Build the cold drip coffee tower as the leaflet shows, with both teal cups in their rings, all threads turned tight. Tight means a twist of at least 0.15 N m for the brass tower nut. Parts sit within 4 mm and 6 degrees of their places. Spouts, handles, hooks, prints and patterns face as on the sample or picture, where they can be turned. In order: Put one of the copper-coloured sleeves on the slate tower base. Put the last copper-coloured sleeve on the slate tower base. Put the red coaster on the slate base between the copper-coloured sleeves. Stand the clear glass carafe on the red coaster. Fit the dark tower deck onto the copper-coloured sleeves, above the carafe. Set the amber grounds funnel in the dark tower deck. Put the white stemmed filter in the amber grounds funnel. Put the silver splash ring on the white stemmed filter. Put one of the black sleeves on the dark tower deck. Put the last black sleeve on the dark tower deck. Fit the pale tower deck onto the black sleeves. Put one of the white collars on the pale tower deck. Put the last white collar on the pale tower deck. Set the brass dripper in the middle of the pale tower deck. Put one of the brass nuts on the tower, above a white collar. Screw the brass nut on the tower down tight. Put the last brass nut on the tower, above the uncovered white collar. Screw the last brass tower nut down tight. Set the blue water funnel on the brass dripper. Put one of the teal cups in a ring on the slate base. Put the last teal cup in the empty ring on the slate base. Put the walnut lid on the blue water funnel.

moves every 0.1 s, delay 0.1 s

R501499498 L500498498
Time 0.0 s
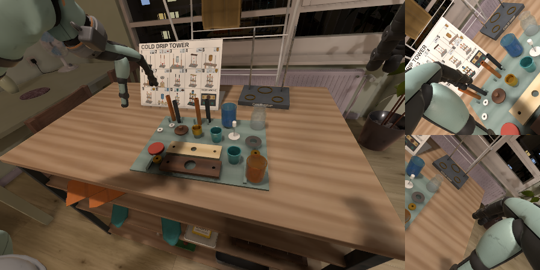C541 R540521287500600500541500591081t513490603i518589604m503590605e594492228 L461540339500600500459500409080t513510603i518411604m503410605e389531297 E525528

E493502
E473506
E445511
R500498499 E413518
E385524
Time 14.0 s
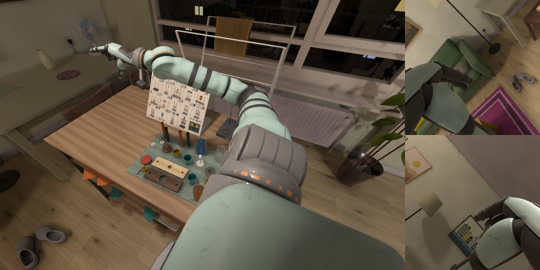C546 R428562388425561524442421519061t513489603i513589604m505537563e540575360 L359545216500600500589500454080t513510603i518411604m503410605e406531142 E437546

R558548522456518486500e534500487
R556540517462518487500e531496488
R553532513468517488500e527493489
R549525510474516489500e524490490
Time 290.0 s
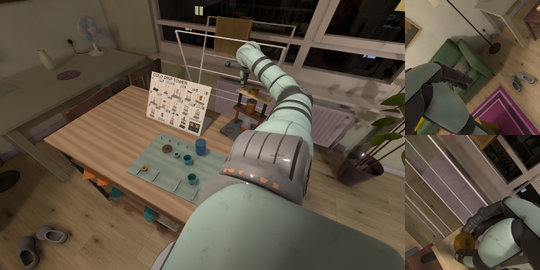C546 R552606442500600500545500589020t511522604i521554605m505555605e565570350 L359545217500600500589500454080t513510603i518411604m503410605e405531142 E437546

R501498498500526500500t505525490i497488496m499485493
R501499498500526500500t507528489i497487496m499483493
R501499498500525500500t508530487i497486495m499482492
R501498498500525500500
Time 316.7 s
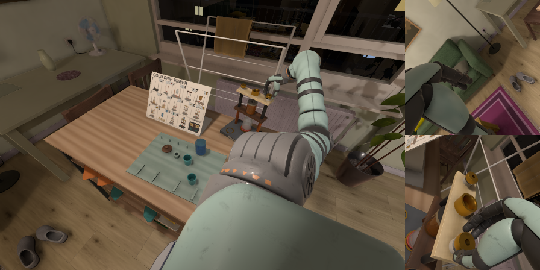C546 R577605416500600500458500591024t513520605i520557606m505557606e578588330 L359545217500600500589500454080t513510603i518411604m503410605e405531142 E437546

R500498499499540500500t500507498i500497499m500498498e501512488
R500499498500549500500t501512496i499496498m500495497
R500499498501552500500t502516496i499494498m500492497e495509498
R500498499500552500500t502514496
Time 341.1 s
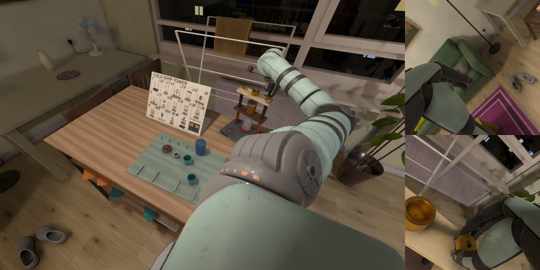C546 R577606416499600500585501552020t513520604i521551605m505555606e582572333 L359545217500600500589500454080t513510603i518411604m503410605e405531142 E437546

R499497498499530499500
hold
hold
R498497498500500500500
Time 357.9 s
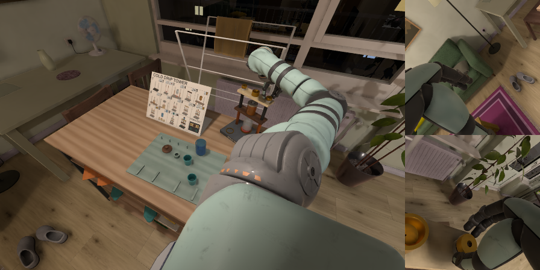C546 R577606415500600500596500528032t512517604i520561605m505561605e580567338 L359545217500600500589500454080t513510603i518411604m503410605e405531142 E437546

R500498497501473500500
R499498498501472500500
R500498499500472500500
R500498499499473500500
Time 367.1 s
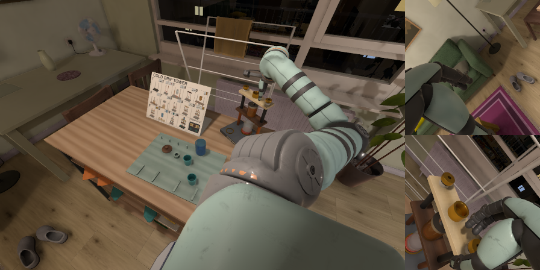C546 R561599405500600501539499592046t513510605i520569606m505569605e588578322 L359545217500600500589500454080t513510603i518411604m503410605e405531142 E437546

R453521485500485501500
R454523486499485501500
R455525487499485500500
R457527487500485501500
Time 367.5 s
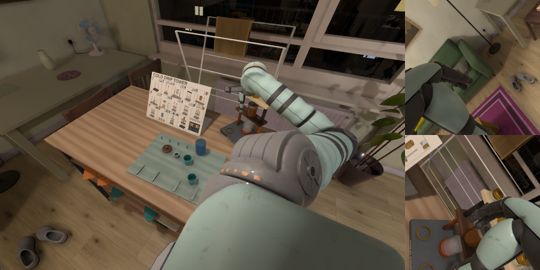C546 R540609399500600500517500599068t512499605i520579606m505579605e586583323 L359545217500600500589500454080t513510603i518411604m503410605e405531143 E437546

R457527486500486501500
R457528486500486501500
R459529487500486501500
R460530488499487501500
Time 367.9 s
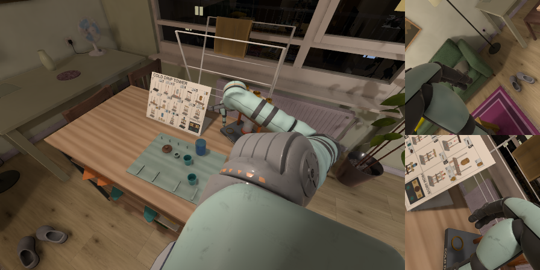C546 R522622394500600501495499600068t512499605i520579606m505579605e581590324 L359545217500600500589500454080t513510603i518411604m503410605e405531142 E437546

R461532488500487500500
R463533488500488500500
R468531490500489501500
R477526493500492501500
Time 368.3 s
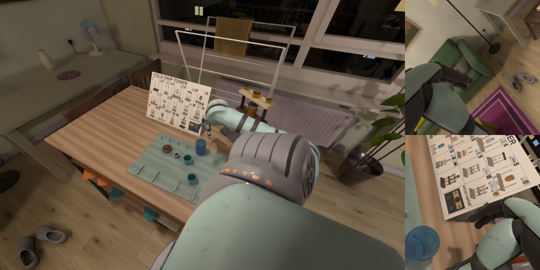C546 R507635389500600500479500598068t512499605i520579606m505579605e574598326 L359545217500600500589500454080t513510603i518411604m503410605e405531142 E437546

R486520495500495501500
R494512497
R498505498
R501501499500500500500
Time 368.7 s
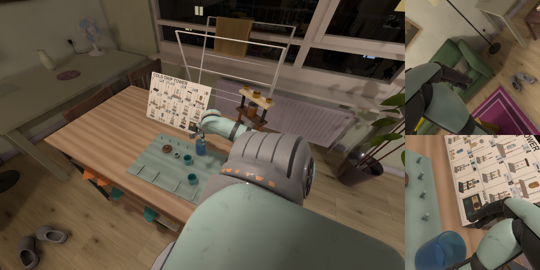C546 R499645387500600500470500596068t512499605i520579606m505579605e570603325 L359545217500600500589500454080t513510603i518411604m503410605e405531142 E437546

hold
R501498500
hold
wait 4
R502506499
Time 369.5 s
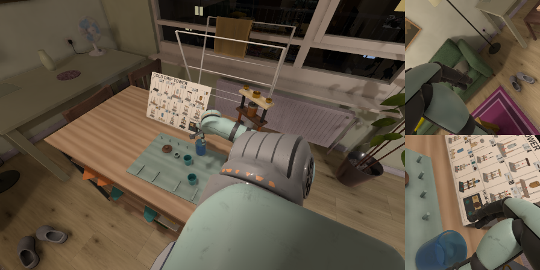C546 R499645387500600500470500596068t512499605i520579606m505579605e570603325 L359545217500600500589500454080t513510603i518411604m503410605e405531142 E437546

R502514499499500500500
R501518499
R501518499
R501513499
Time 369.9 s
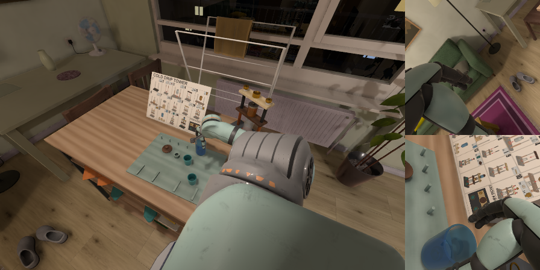C546 R500652387500600499470501596068t512499605i520579606m505579605e569605324 L359545217500600500589500454080t513510603i518411604m503410605e405531142 E437546

R501507499
R500502500
hold
hold
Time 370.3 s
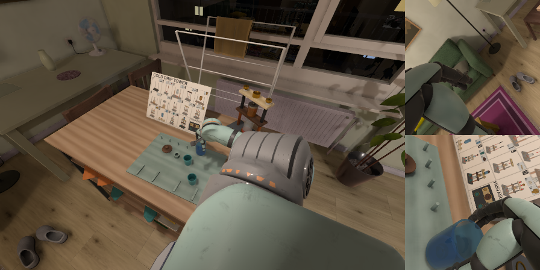C546 R500655387500600499470500596068t512499605i520579606m505579605e568606323 L359545217500600500589500454080t513510603i518411604m503410605e405531142 E437546

Rt500502500i500498500m500497500
Rt500504500i500496500m500495500
Rt500504500m500495500
Rt500504500i500496500m500495500
Rt500504500i500496500m500495500
Rt500504500i500496500m500495500
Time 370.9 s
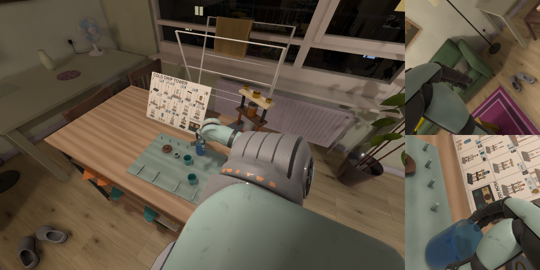C546 R500655387500600499470500596058t513503605i520574606m505573605e568606323 L359545217500600500589500454080t513510603i518411604m503410605e405531142 E437546

Rt500504500i500496500m500495500
Rt500504500i500496500m500495500
Rt500499500i500496500m500500499
Rt500499500i500495500m500501500
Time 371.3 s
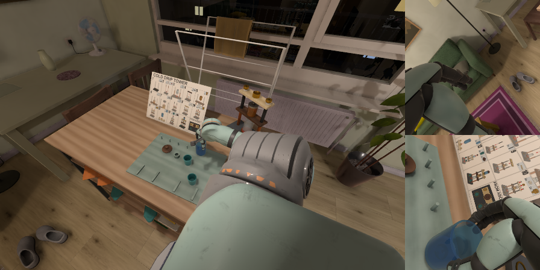C546 R500655387500600499470500596051t513506605i520570606m505569606e568606323 L359545217500600500589500454080t513510603i518411604m503410605e405531142 E437546

Rt500504500i500499500m500498500
Rt501510500i500499500m500495500
Rt501514499i499497499m500494499
hold
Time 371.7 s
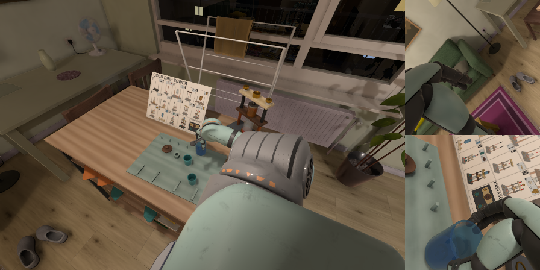C546 R500655387500600499470500596050t513507605i520569606m505568605e568606323 L359545217500600500589500454080t513510603i518411604m503410605e405531142 E437546

Ri499494499m500493498
Rm500493499
Rt500511499i500494500
R500496499
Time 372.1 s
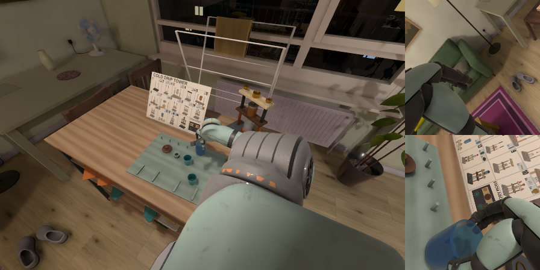C546 R500655387500600499470500596049t513508604i520569605m505568605e568606323 L359545217500600500589500454080t513510603i518411604m503410605e405531142 E437546

R501489499
R501479500
R502464500
R504452501
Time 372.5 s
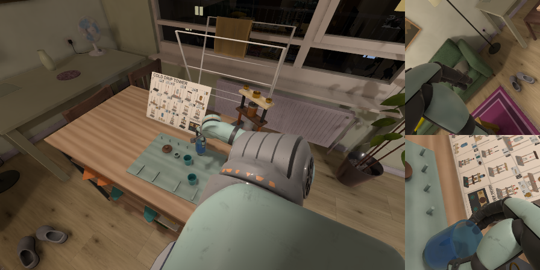C546 R500649387500600499470500596049t513508604i520569605m505568605e569605324 L359545217500600500589500454080t513510603i518411604m503410605e405531142 E437546

R509447504
R516447508
R522451512
R526453514
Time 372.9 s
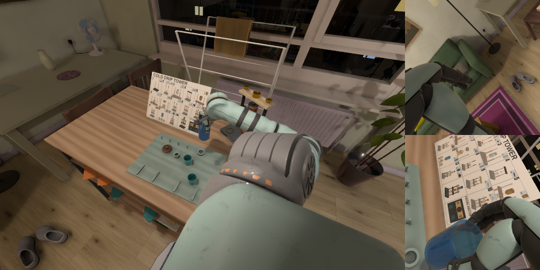C546 R505626390499600499470500596049t513507604i520569605m505568605e574595329 L359545217500600500589500454080t513510603i518411604m503410605e405531142 E437546

R529456516500500499500
R531458517
R533460518
R535462519
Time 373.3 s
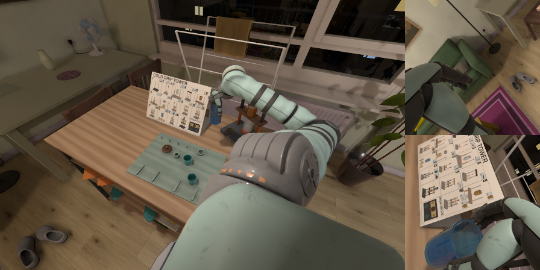C546 R518608397500600499470501595049t513507604i520569605m505568605e580583330 L359545217500600500589500454080t513510603i518411604m503410605e405531142 E437546

R536464519e506487500
R537466520
R538468521500500499500
R540470522
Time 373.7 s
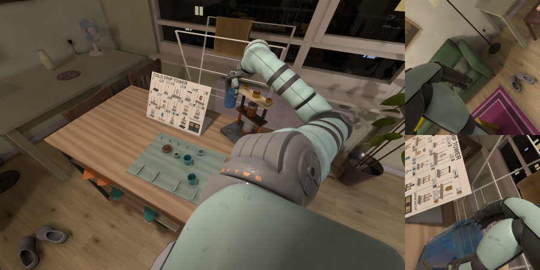C546 R534593406500600499470501595049t513507604i520569605m505568605e583576331 L359545217500600500589500454080t513510603i518411604m503410605e405531142 E437546

R541473522
R542475523
R543481524
R542488523
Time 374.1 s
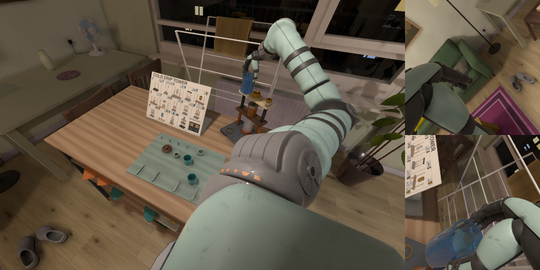C546 R552582416500600499470501595049t513508604i520569605m505568605e583570333 L359545217500600500589500454080t513510603i518411604m503410605e405531142 E437546

R533500518500500499500
R522511512
R511511506
R503507501
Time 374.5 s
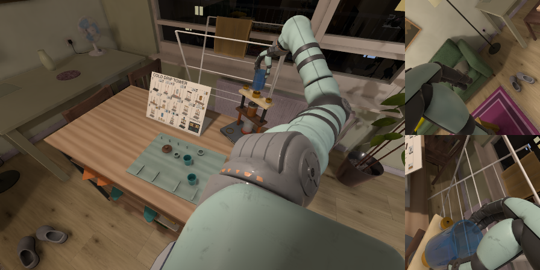C546 R565584424500600498469502595049t513508604i520569605m505568605e580568337 L359545217500600500589500454080t513510603i518411604m503410605e405531142 E437546

R500502499
hold
hold
hold
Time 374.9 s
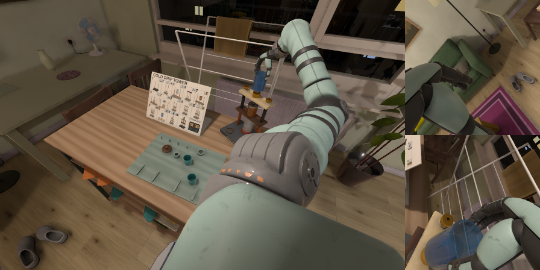C546 R566585424501600498470502595049t513508604i520569605m505568605e580569337 L359545217500600500589500454080t513510603i518411604m503410605e405531142 E437546

hold
hold
hold
R499498498
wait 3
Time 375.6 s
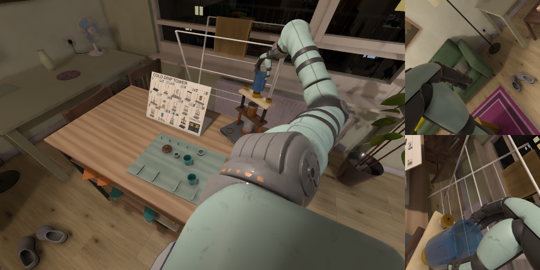C546 R565585424501600498470502595049t513508604i520569605m505568605e580569337 L359545217500600500589500454080t513510603i518411604m503410605e405531142 E437546

R500498499
R500500499
R500502499
R500503499
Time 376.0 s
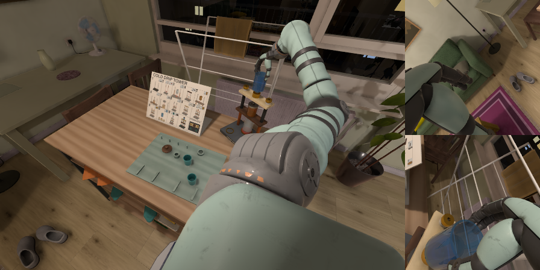C546 R565586424501600498470502595049t513508604i520569605m505568605e580570337 L359545217500600500589500454080t513510603i518411604m503410605e405531142 E437546

R500503499
R500503499
R500503499
R500502499
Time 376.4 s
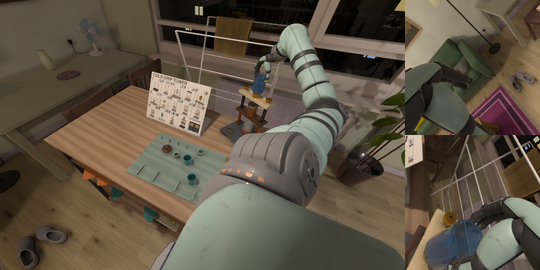C546 R566588424501600498470502595049t513508604i520569605m505568605e580571336 L359545217500600500589500454080t513510603i518411604m503410605e405531142 E437546

R499502498
R499502498
R500501499
hold
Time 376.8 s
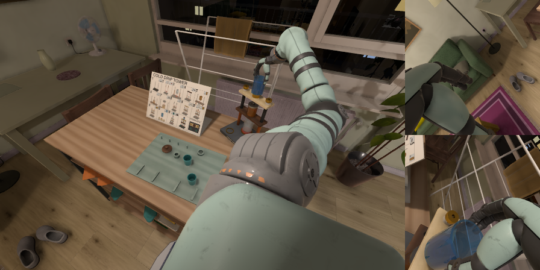C546 R565590424501600498470502595049t513508604i520569605m505568605e580572336 L359545217500600500589500454080t513510603i518411604m503410605e405531142 E437546

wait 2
Rt500506500i499497500m500497499
R500497498t500499500i500499500m500499500
Ri500501500m500501500
R500496499t500499500i500502500m500502500
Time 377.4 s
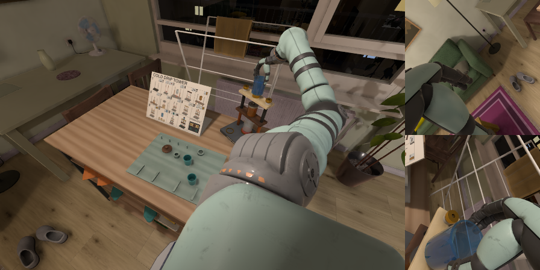C546 R566590424501600498470502595051t513506604i520569605m505569605e580572336 L359545217500600500589500454080t513510603i518411604m503410605e405531142 E437546

Rt500499500i500503500m500503500
R499495499t500498500i500503500m500503500
R499488498t500492500i500508500m500509500e498497504
R498482498t500494500i500508500
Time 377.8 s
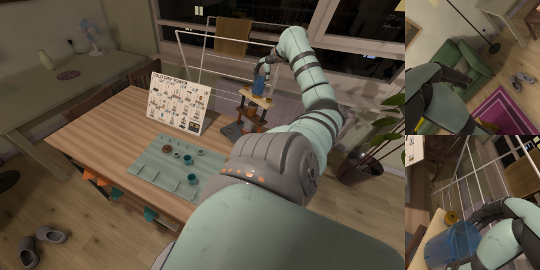C546 R565589424501600498470502595056t513504604i520573605m505572606e580572336 L359545217500600500589500454080t513510603i518411604m503410605e405531142 E437546

R492481494500498500500
R484484489500496500500t500503500i500497500m500496500
R474496481500493500500t500505500m500495500
R465509476500491500500t500505500i500495500m500495500
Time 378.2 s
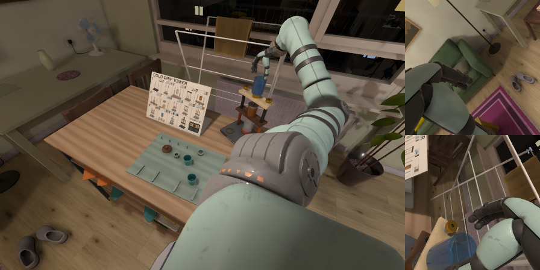C546 R560583421501600499466502594064t513501605i520577605m505576606e581570336 L359545217500600500589500454080t513510603i518411604m503410605e405531142 E437546

R462518474500490501500t500505500i500496500m500497500
R462523474500489501500i500498500
R462526475500489501500t500501500i500499500
R463528476499489501500t500503500i500499500m500498500
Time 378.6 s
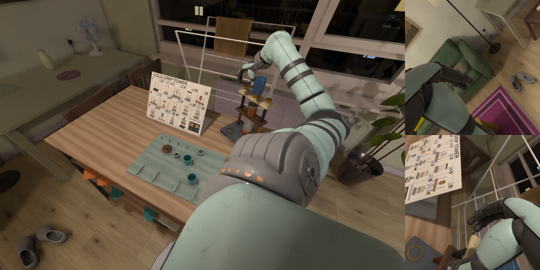C546 R544592410502600500452501588054t513506605i520573605m505572606e583577331 L359545217500600500589500454080t513510603i518411604m503410605e405531142 E437546

R463529476499490501500t500501500m500500499e495523492
R464529477500490501500e493524492
R465529477500490501500m500501500e492523492
R465530477500490501500e491522493
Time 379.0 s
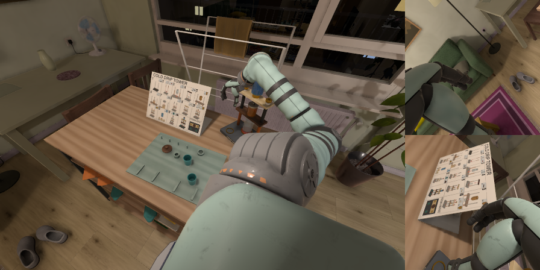C546 R528605400501600500439501579053t513507605i520572605m505572605e581586327 L359545217500600500589500454080t513510603i518411604m503410605e405531142 E437546

R465531477500490501500e489523493
R466531477500491500500e488523493
R467531478500491500500e487522493
R467532478499491501500e485523492
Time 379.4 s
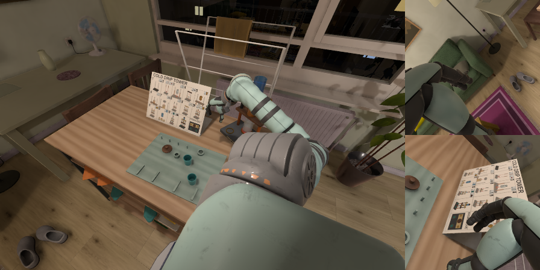C546 R513619391501600500429501570053t513507605i520572605m505572605e577596324 L359545217500600500589500454080t513510603i518411604m503410605e405531142 E437546

R468532478499491501500
R468533479500491501500
R469534479500491501500
R470534479500491500500
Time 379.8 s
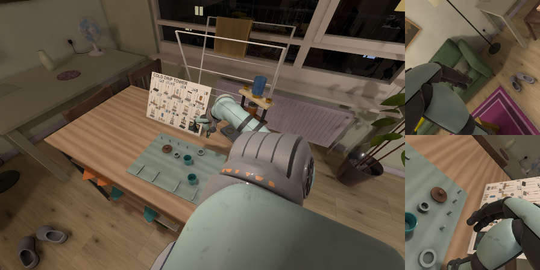C546 R498634382500600500420500559053t513507605i520572605m505572605e570606321 L359545217500600500589500454080t513510603i518411604m503410605e405531142 E437546

R471534480500492500500e479521489
R473533482500493500500e479520488
R479528486500494501500
R487522491500496501500
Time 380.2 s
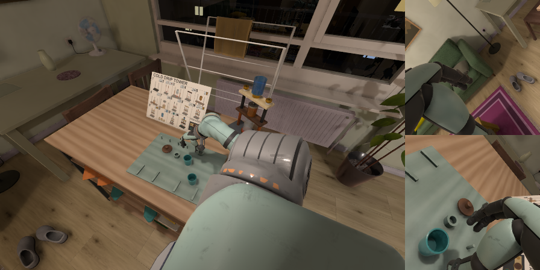C546 R486650374501600500413501549053t513507605i520572605m505572605e561615316 L359545217500600500589500454080t513510603i518411604m503410605e405531143 E437546

R494515495500498500500
R498507498
hold
R501499499
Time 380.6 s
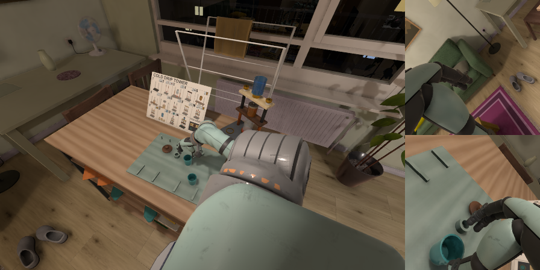C546 R483656372500600500412500547053t513507605i520572605m505572605e558618314 L359545217500600500589500454080t513510603i518411604m503410605e405531143 E437546

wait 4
R501499500
R501499501
hold
hold
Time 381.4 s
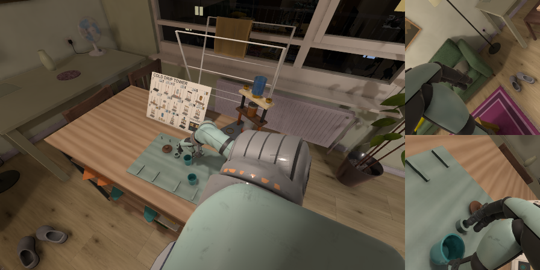C546 R483656372500600500412500547053t513507605i520572605m505572605e558618314 L359545217500600500589500454080t513510603i518411604m503410605e405531143 E437546

hold
R502505499
R502512499
R501516500500499501500
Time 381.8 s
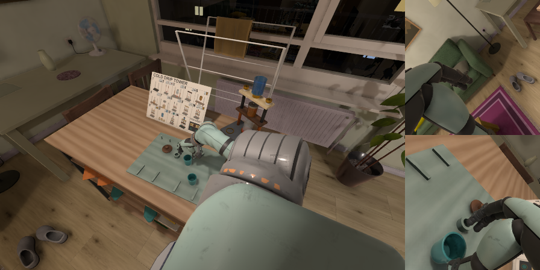C546 R484658372500600500412500547053t513507605i520572605m505572605e558618314 L359545217500600500589500454080t513510603i518411604m503410605e405531143 E437546

R501516500
R501512500
R501506500
R500501499
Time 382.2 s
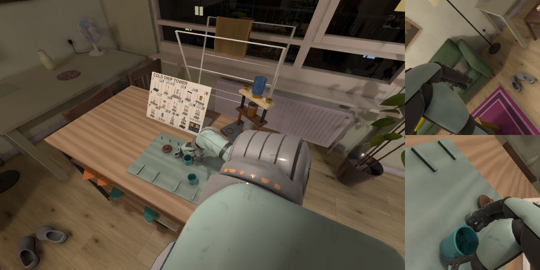C546 R484664372500600500411500546053t513507605i520572605m505572605e557619312 L359545217500600500589500454080t513510603i518411604m503410605e405531142 E437546

hold
hold
R501499500t500502500i500498500m500497500
Rt500505500i500495500m500495500
Rm500495500
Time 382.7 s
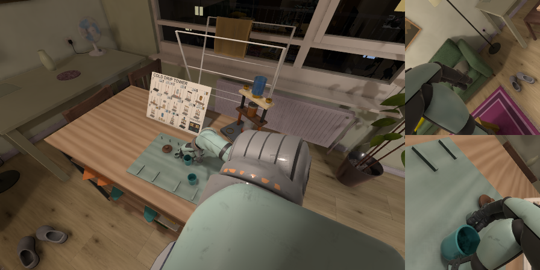C546 R484665372500600500411500546051t513508605i520571605m505571605e557619312 L359545217500600500589500454080t513510603i518411604m503410605e405531143 E437546

Rt500504500i500495500m500495500
Rt500504500i500495500m500495500
Rt500504500i500495500m500495500
Rt500504500i500495500m500495500
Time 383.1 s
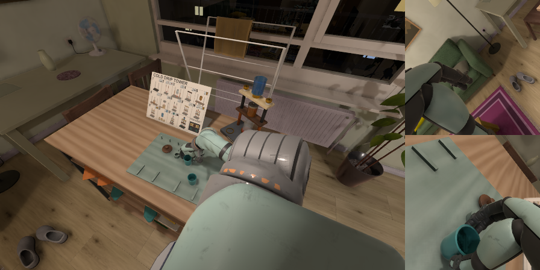C546 R484665372500600500411500546039t513513605i520565605m505565605e557619312 L359545217500600500589500454080t513510603i518411604m503410605e405531143 E437546

Rt500504500i500494500m500495500
Rt500502500i500499500m500499500
Rt500507499i499498499m500498499
Rt500510498i499497499
Rm500497498
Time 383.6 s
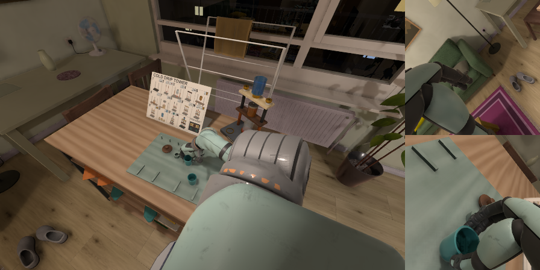C546 R484665372500600500411500546036t513514605i520562606m505562606e557619312 L359545217500600500589500454080t513510603i518411604m503410605e405531143 E437546

Ri500495500m500495499
Rt501508499i500494499
hold
R501497499i499495499
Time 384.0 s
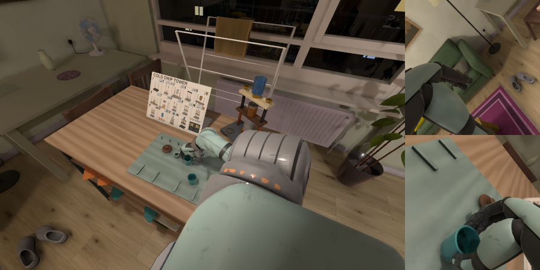C546 R484665372500600500411500546034t513515604i521562606m505562605e557619312 L359545217500600500589500454080t513510603i518411604m503410605e405531142 E437546

R502490500500501500500
R504481504500503500500e502498502
R514473513500507500500e506495504
R525469522500513500500
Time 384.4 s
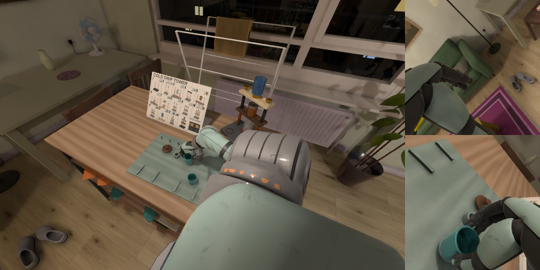C546 R484661373500600500412500548034t513515604i520561605m505562605e557619312 L359545217500600500589500454080t513510603i518411604m503410605e405531142 E437546

R532475528500516500500
R535482531500518500500
R536488532500519501500
R536492532501518501500e503498502
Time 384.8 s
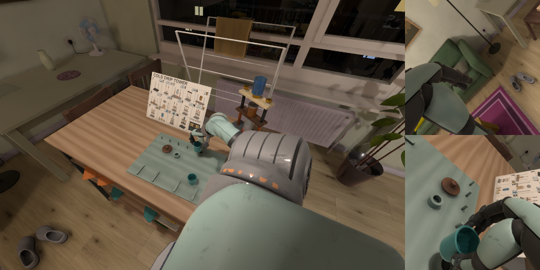C546 R497651384500600500425500567034t513515604i520561605m505562605e562615315 L359545217500600500589500454080t513510603i518411604m503410605e405531143 E437546

R535494531501518500500e500499503
R535496531500519500500e499498506
R535499532500519500500e497497508
R535501532500518500500e496498509
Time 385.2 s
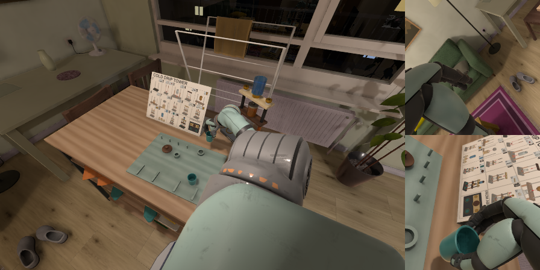C546 R513648398498600500447499585034t513515604i520561605m505562605e563613317 L359545217500600500589500454080t513510603i518411604m503410605e405531142 E437546

R535502531501518499500
R536504531501519499500
R535507531500519500500
R533510530500518500500
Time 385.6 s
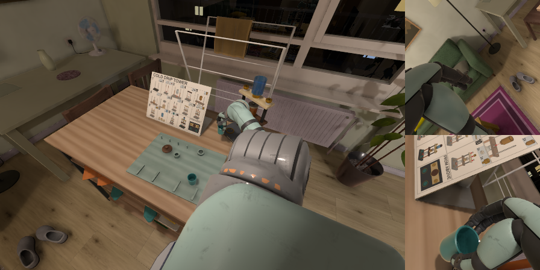C546 R528650412498600500472499596034t513515604i520561605m505562605e561612322 L359545217500600500589500454080t513510603i518411604m503410605e405531142 E437546

R527513525501514500500
R520513518501511500500
R511510509
R504506503501502499500
